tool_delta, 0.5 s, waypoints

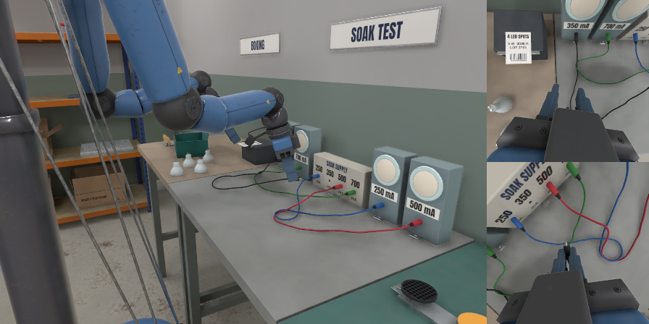R 133 318 891, 29 96 -2, -6 -1 -100, 10. L -37 258 1131, 47 87 11, 24 0 -97, 35. Base. Camera 392, -1 29 96, 100 2 0

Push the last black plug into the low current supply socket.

R551475526513501459490 L500500500 B500500500
